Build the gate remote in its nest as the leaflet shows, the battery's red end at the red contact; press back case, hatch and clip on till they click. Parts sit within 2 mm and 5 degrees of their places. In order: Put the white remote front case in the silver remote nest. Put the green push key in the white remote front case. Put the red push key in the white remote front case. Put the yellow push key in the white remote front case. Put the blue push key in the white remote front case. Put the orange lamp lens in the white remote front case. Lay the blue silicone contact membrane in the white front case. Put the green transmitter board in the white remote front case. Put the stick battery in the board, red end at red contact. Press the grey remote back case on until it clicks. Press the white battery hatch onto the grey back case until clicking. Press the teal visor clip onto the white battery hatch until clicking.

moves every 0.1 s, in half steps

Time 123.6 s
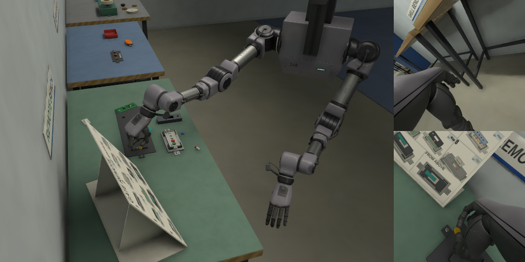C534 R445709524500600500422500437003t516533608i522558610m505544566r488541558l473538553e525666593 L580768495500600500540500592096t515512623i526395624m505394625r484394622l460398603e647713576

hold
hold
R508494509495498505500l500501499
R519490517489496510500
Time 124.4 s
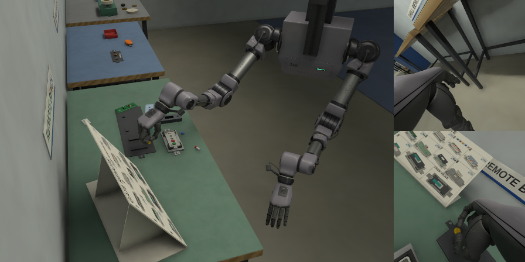C534 R454707532482597482429475434003t515533608i522557610m505545564r488542558l472539552e528695610 L580768495500600500540500592096t515512623i526395624m505394625r484394622l460398603e647713576

R579500560492484513500
R577506558508484497500
R560510545523486480500
R541510530528488473500
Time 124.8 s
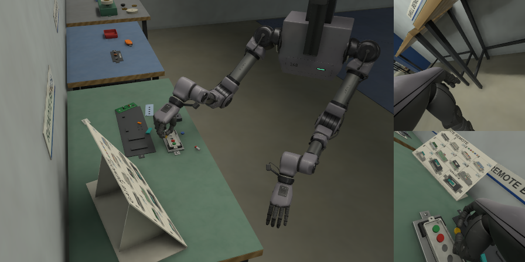C534 R470708543488599488436483425003t515533608i522557610m505545564r488542558l472539552e531706625 L580768495500600500540500592096t515512623i526395624m505394625r484394622l460398603e647713576

R530508519526490475500
R523512516519494481500
R518514513510496488500
R510512509505498493500
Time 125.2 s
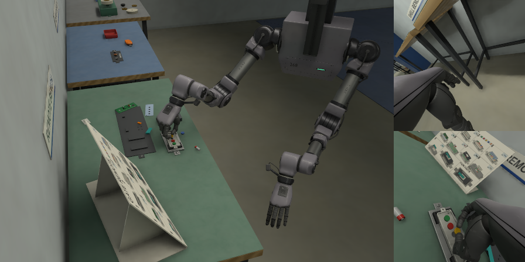C534 R475711547500600500438500421003t515533608i522557610m505545564r488542558l472539552e529704623 L580768495500600500540500592096t515512623i526395624m505394625r484394622l460398603e647713576

R503504504
hold
hold
R500502500
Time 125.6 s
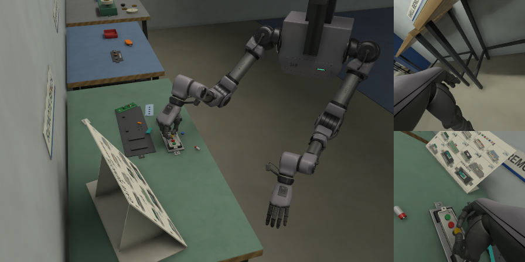C534 R475711547501600500438500422003t515533608i522557610m505545564r488542558l472539552e529704623 L580768495500600500540500592096t515512623i526395624m505394625r484394622l460398603e647713576

R500504500
R500506498
R500508498
R500508500
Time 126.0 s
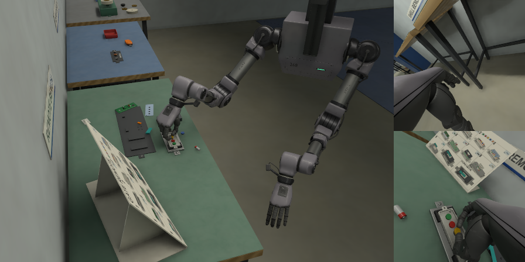C534 R475712547501600500438500421003t515533608i522557610m505545564r488542558l472539552e529704623 L580768495500600500540500592096t515512623i526395624m505394625r484394622l460398603e647713576

R500508502
hold
hold
hold
